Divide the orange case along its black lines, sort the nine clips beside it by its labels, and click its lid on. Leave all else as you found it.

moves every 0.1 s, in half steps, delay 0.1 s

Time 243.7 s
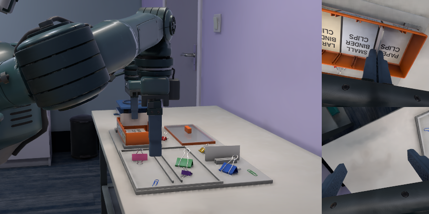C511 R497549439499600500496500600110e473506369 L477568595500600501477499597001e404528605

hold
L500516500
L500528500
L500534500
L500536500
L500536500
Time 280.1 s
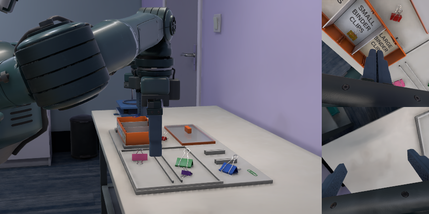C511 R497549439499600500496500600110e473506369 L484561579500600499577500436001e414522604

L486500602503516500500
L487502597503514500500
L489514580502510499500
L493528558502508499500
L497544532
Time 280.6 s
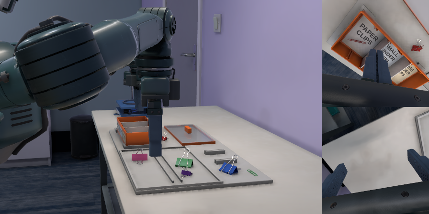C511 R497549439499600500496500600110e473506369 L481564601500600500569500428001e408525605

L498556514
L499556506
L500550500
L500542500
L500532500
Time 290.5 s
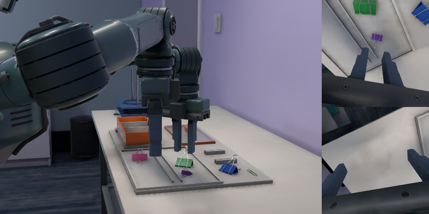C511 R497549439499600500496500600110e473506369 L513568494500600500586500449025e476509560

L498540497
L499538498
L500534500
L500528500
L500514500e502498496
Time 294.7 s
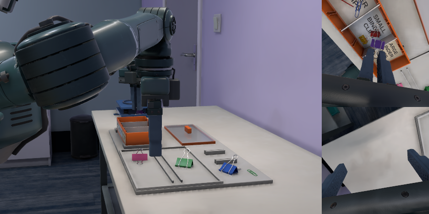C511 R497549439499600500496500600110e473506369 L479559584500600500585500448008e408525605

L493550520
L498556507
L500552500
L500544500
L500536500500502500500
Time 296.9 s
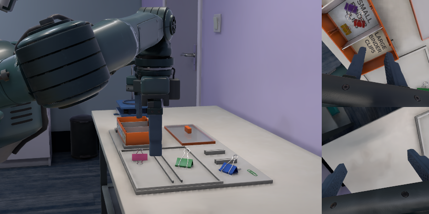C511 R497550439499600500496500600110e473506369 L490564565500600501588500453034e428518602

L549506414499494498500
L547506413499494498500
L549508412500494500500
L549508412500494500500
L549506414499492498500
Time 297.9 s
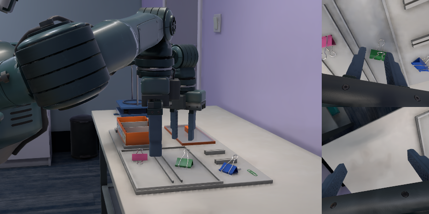C511 R497550439499600500496500600110e473506369 L515568519500600501593500464034e466511575

L504500495
hold
L500500500
L500502500
L500514500500498500500
L500526500
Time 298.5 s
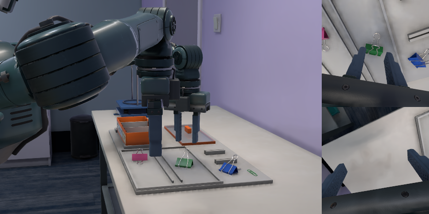C511 R497549439499600500496500600110e473506369 L516569518500600500594500465034e467511575

L498532501
L498532501
L500528500
L501520502
L500512500
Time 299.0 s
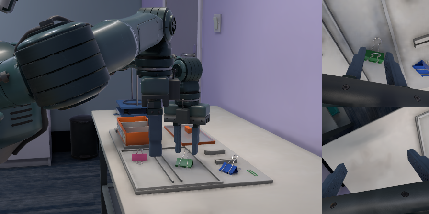C511 R497549439499600500496500600110e473506369 L516576518500600501594501465034e467514575

hold
hold
L500500500499500498466
hold
hold
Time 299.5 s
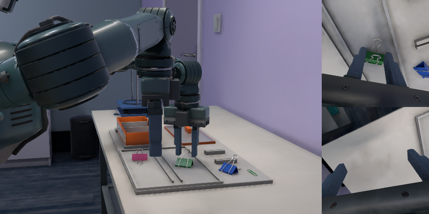C511 R497549439499600500496500600110e473506369 L516577518500600500594500465028e467515575

hold
hold
hold
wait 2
L500474500500498500500
L500448500500496500500e496472498
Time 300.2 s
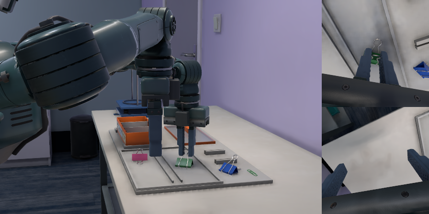C511 R497550439499600500496500600110e473506369 L516575518500600500594500466015e467514575

L496434508500488500500e490464503
L488432521501480502500
L479446538500478500500
L468466558500478500500
L460482577498474501500
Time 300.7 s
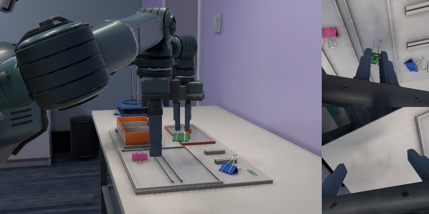C511 R497550439499600500496500600110e473506369 L512561524501600500598499480015e463508579

L451494588498470501500
L447500594501470502500e421510558
L448500595501470502500
L450498594500470500500
L450500594500470500500
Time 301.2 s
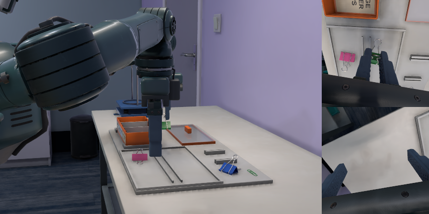C511 R497550439499600500496500600110e473506369 L497559552500600500599500511015e437513597

L455502583501474502500
L463506567501478502500
L476516545501486502500
L486526525500494500500
L496520511
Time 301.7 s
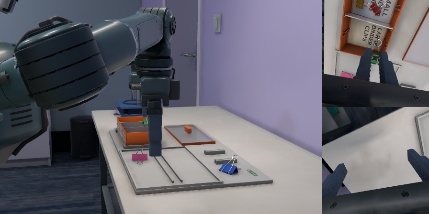C511 R497549439499600500496500600110e473506369 L489562568500600500596500528015e423519603

L500508503
hold
hold
hold
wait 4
L500518497500502500500
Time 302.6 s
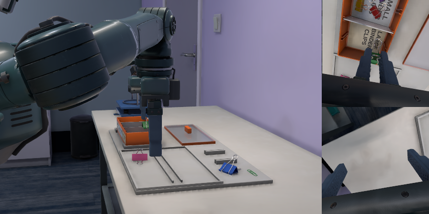C511 R497549439499600500496500600110e473506369 L489563569500600500596500528015e422520603

L500538497501504502500
L502544499
L502542499
L502536499
L502530499
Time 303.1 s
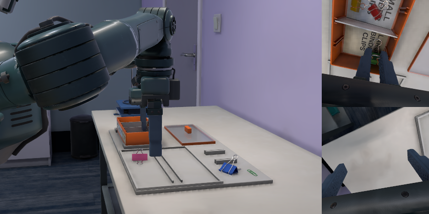C511 R497549439499600500496500600110e473506369 L489574568499600501596500526015e423521603

L502516499
hold
hold
L500500500500500500510
L500500500500500500505
hold
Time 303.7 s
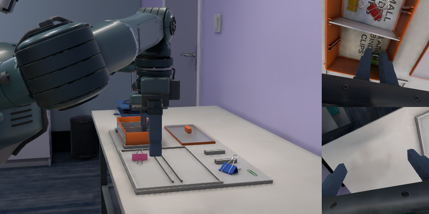C511 R497549439499600500496500600110e473506369 L489576568500600501596500526018e423522603

hold
hold
hold
L502478499
L500456497e503484498
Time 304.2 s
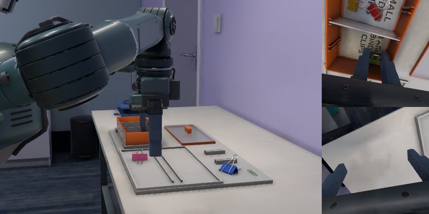C511 R497549439499600500496500600110e473506369 L489576568499600501596500526020e423522603

L500446490500502500500
L497450480500506500514
L495466459500506500500
L495486439500506500500
L493500420500508500500
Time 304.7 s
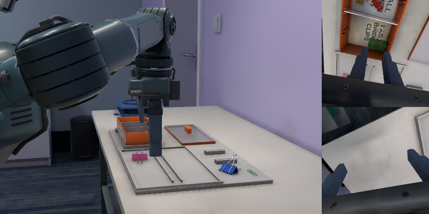C511 R497549439499600500496500600110e473506369 L489564561500600501597500523034e427517602

L491508407498510501500
L491512400498510501500e558480477
L491512400500510500500e563476471
L492512402500510500500e567476463
L493510406498508501500e568480457
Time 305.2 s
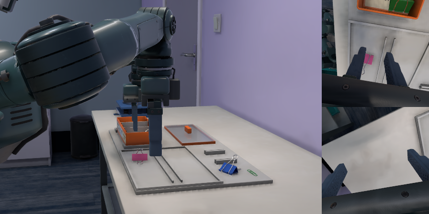C511 R497550439499600500496500600110e473506369 L486566535500600501599500514034e444512594

L493508426497506500500e551486465
L494506448499506498500
L498504474
hold
L500500500
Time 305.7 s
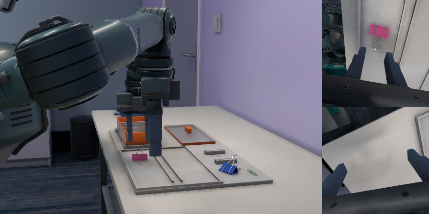C511 R497549439499600500496500600110e473506369 L485568520500600501600500509034e453509588

hold
L500502500
L501514502
L501526504500502500500
L501530504
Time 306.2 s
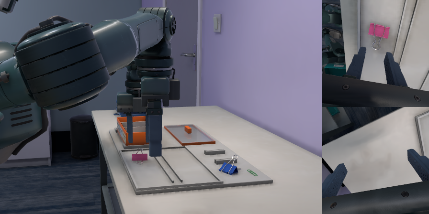C511 R497549439499600500496500600110e473506369 L485570520500600500600500509034e453511588

L501528504
L500526503
L500522500
L499512498
hold
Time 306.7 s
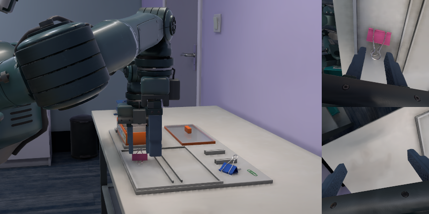C511 R497549439499600500496500600110e473506369 L485577521500600500600500508034e453514589

L500500500
L500500500500500500466
hold
hold
hold
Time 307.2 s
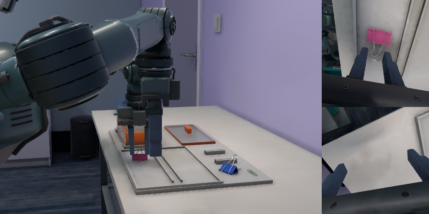C511 R497549439499600500496500600110e473506369 L485577521500600500600500508019e453514588

hold
hold
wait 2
L500478500
L501458502500504500500
L500450503500516500500
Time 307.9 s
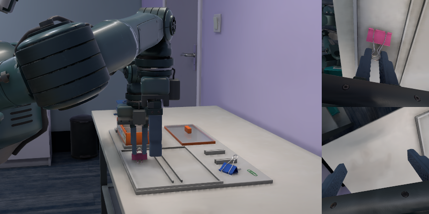C511 R497549439499600500496500600110e473506369 L485574521500600500600500508015e453512589

L499452506498530501500
L498454514500536500500e483482507
L495458524500536500500
L494468532500536500500
L494480542501536502500
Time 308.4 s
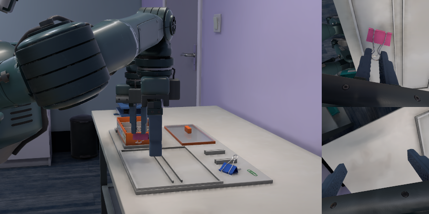C511 R497549439499600500496500600110e473506369 L484561525500600500598500478015e447509592

L492490546501536502500
L491494549500536500500
L491498549500536500500
L491500549500536500500
L490500547500536500500
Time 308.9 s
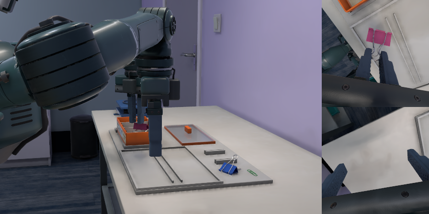C511 R497549439499600500496500600110e473506369 L482559538499600500584500446015e436514598

L491500549502536499500
L491500549502536499500
L491500549500538500500
L491498549500538500500
L491498549500536500500
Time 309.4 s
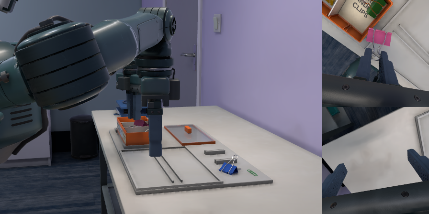C511 R497549439499600500496500600110e473506369 L479559551500600500560500420015e424519603

L491500549501536502500
L491500549501536502500
L491502549502536499500
L492506546502534499500
L492518533500524500500
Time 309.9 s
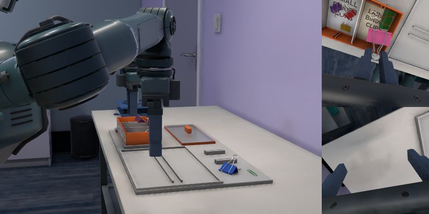C511 R497549439499600500496500600110e473506369 L477559564500600500533500405015e416522604

L495526521500512500500
L499518508
L500506503
hold
L500500500
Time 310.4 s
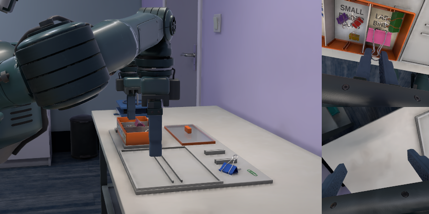C511 R497549439499600500496500600110e473506369 L476563569500600500522500402015e412524605

L500504500
L501516502500502500500
L503530500
L503538500
L500540500
L497534500
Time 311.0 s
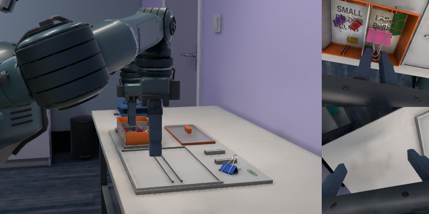C511 R497549439499600500496500600110e473506369 L476570569499600500521500402015e411525605

L501524502
L510514503
L519504506
L523500508
L525500507
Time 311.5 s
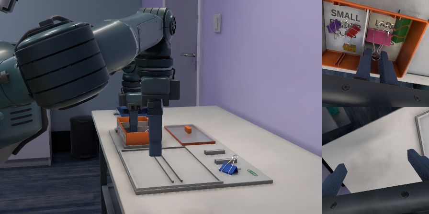C511 R497549439499600500496500600110e473506369 L479575570499600500521500402015e413524605

L521504505
L515508504
L508506504
hold
hold
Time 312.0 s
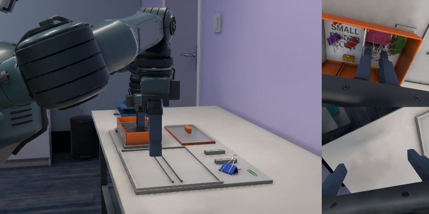C511 R497549439499600500496500600110e473506369 L483576571500600500521500402015e416524604

L500500500500500500510
L500500500500500500505
hold
hold
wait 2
L500476500
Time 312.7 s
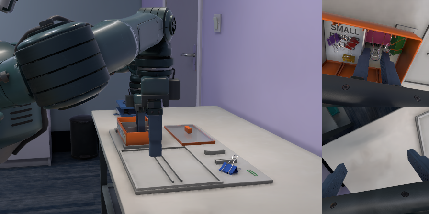C511 R497549439499600500496500600110e473506369 L483576571500600500521500402020e416524604

L500452497500498500500
L509444488500496500500
L521450477500492500514e532478493
L537470463500490500500e553472488
L552488446500488500500e573474481
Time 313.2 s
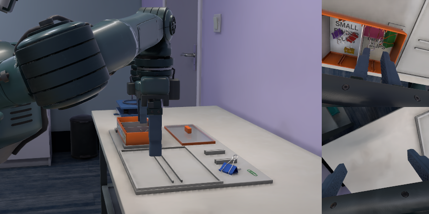C511 R497549439499600500496500600110e473505369 L485565569500600500524500403025e420521604

L565500432500486500500e584472473
L572504422500486500500e593472464
L573506421500486500500
L573508421500486500500
L573508421499484498500
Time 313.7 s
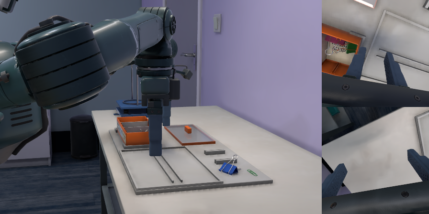C511 R497549439499600500496500600110e473506369 L503564550499600500536501407034e443514595

L573506421500484497500
L573506421500486497500
L573506421499486498500e573488421
L573506421500484500500
L575504423500484497500
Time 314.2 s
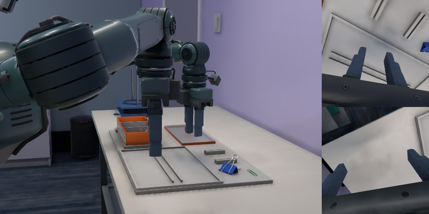C511 R497550439499600500496500600110e473506369 L523566527499600500549501413034e466512576

L573506424500486497500
L570506426499486498500
L558504440499488498500
L539502459502492499500
L520500480
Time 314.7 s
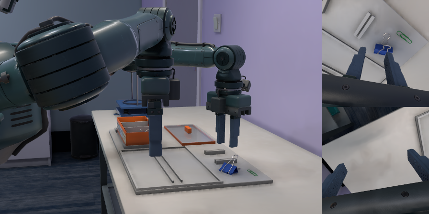C511 R497549439499600500496500600110e473506369 L543568506499600500562501421034e481514547

hold
L502500503499500498500
L501500502
L500502500
L500514500
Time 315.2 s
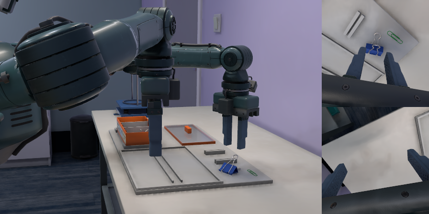C511 R497549439499600500496500600110e473506369 L544568504500600500562500422034e482514546

L500528500500498500500
L500532500e501510502
L500530500e500508503
L500526500e500510503
L500522500e500508500
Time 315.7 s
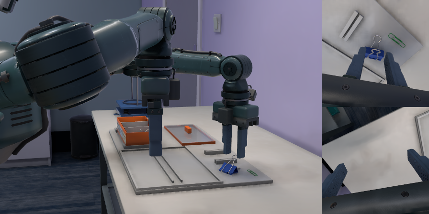C511 R497549439499600500496500600110e473506369 L544575504500600500563500422034e482517546

L500512500
hold
hold
L500500500500500500466
hold
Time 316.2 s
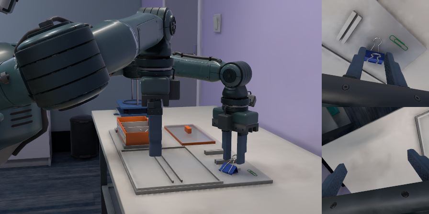C511 R497549439499600500496500600110e473506369 L544577504500600500563500422034e482518546

hold
hold
hold
hold
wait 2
L500476500
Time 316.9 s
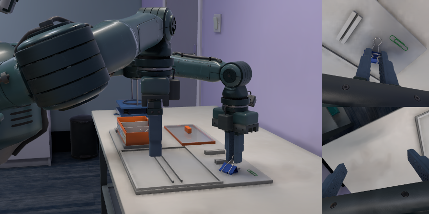C511 R497549439499600500496500600110e473506369 L544577504500600500563500422015e482518546

L498452501500498500500
L495434506500488500500
L485432513500478500500
L470444527498476501500
L455464540498476501500
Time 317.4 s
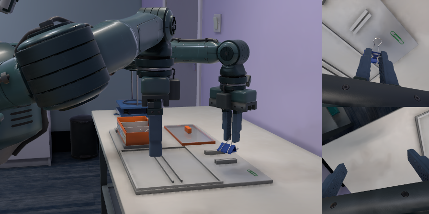C511 R497549439499600500496500600110e473506369 L542563506500600500571500430015e481512548

L440484557500472500500e462480583
L427496566500468500500e450486594
L422500570498468501500e442492593
L422500573500468503500
L422500573500466503500
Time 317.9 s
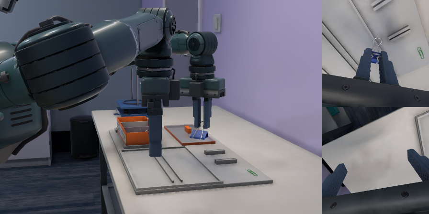C511 R497550439499600500496500600110e473506369 L522559525501600500589500455015e465507575

L422500573500466503500
L422502570500468503500
L422500570500468500500
L422500573501466502500
L422500573500466503500e411518551
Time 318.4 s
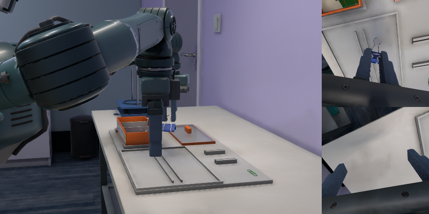C511 R497549439499600500496500600110e473506369 L500559545501600500599499486015e443511594

L423500571500468503500e404520546
L425502570500468500500
L432504563501472502500
L446506552501476502500
L465518533501486502500
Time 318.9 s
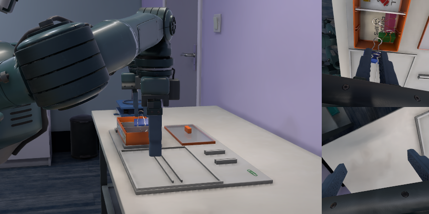C511 R497549439499600500496500600110e473506369 L481560563500600500599500514015e419519604

L480528517500494500500
L493520508
hold
hold
L501518502
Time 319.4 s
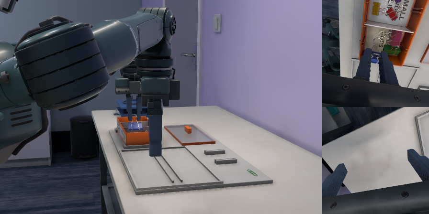C511 R497549439499600500496500600110e473506369 L479564565500600500599500517015e415522604

L500536503500498503500
L497542500
L500540497
L500534497
L500528500
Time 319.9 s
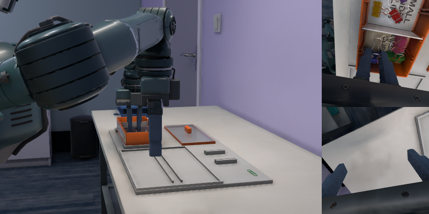C511 R497549439499600500496500600110e473506369 L479574565499600500598501518015e415523604

L500516500
hold
hold
L498504501500500500510
L498504501500500500505
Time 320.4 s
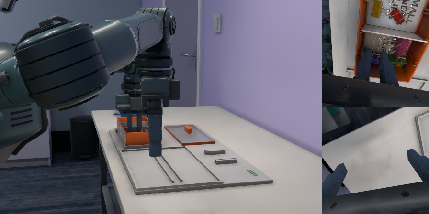C511 R497549439499600500496500600110e473506369 L479576565499600500598501518016e415523604

hold
hold
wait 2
L502474499
L503452498
L508446491
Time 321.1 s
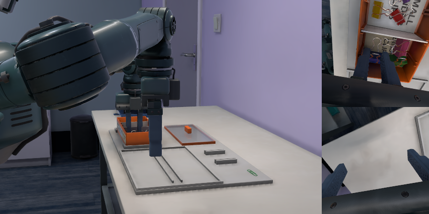C511 R497549439499600500496500600110e473506369 L479574565499600500598501518020e415523604

L520450483500500500503
L539466466500498500500
L556486451e571462482
L569498442500498500500
L578502435
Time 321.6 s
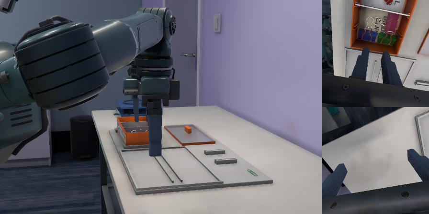C511 R497549439499600500496500600110e473506369 L487563558499600500598501519023e427517602

L582506432500498500500
L582506432
L581506431499498498500
L581506431499496498500
L582506432e578486427
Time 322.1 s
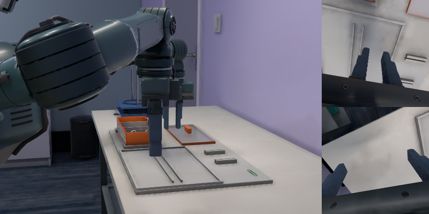C511 R497549439499600500496500600110e473506369 L511565537499600500598501521023e457510585

L583506431500498497500
L582504432
L582506432
L582506432500498500500
L582506432
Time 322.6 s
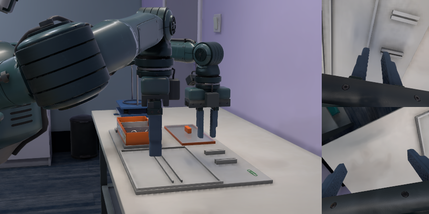C511 R497549439499600500496500600110e473506369 L534566518499600500597501523023e476510560

L578506437500498497500
L574504443500498497500
L562504452500498497500
L549504462
L529502479
